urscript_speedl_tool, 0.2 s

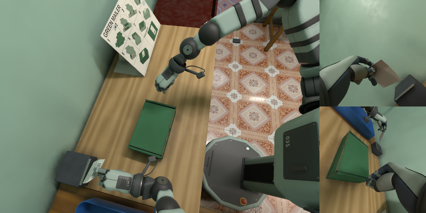R -21 557 316, -15 99 5, -79 -9 -61, 0, tips 12 36 104, 19 42 106, 4 41 105, -11 42 102. L -229 522 -5, -84 53 13, 52 85 -10, 0, tips 17 -54 99, 20 -61 105, 3 -23 94, -8 -36 46. Base. Camera 1510, -7 92 40, 100 7 0

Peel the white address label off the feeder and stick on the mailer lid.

speedl(in_tool([-0.029, 0.048, 0.014, -0.02, -0.01, -0.35]), a=5) # right
rq_move(254) # right
set_thumb([0.000, 0.000, 0.000]) # right
set_index([0.000, 0.000, 0.000]) # right
set_middle([0.000, 0.000, 0.000]) # right
set_ring([0.000, 0.000, 0.000]) # right
speedl(in_tool([0.059, 0.114, -0.177, 0.00, 0.13, 0.08]), a=5) # left
rq_move(255) # left
set_thumb([0.009, -0.033, -0.027]) # left
set_index([-0.002, 0.021, -0.006]) # left
set_middle([-0.005, 0.016, -0.019]) # left
set_ring([0.000, 0.000, 0.000]) # left
set_base([0.000, 0.000, 0.00])
